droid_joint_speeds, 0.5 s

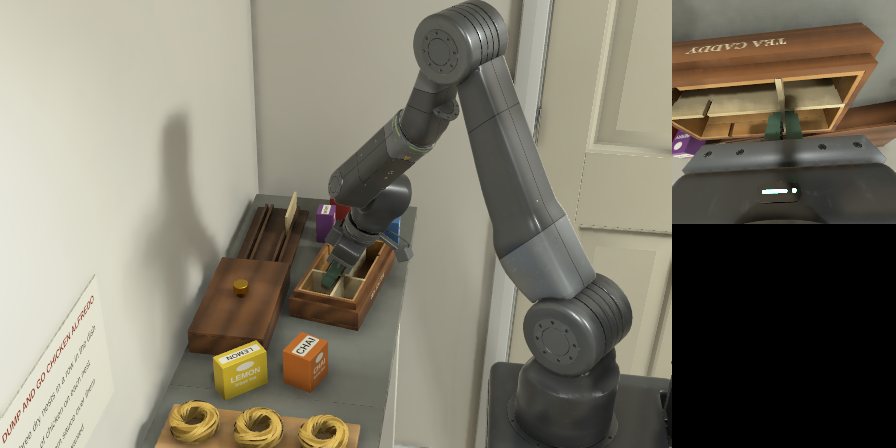R joints 34 40 99 33 19 -53, 469 -293 43, 44 -8 -90, 18 98 0, 4. Torso joints 511. Base. Camera 236 1139 1051, 13 -84 -52, -99 -16 0

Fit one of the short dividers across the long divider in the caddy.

[0.00, -0.01, 0.00, 0.02, 0.00, -0.02, 0.86, 0.000, 0.000, 0.000, 0.000]
